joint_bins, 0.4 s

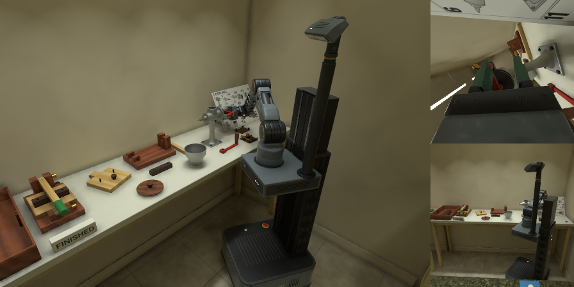R joints 99 51 86 79 90 -35, 161 -522 146, 99 -3 -14, -13 22 -97, 42. Torso joints 512. Base. Camera 674 1051 745, -25 -86 -44, -96 28 2

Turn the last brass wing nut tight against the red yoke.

131 114 138 126 131 132 114 128 128 128 128
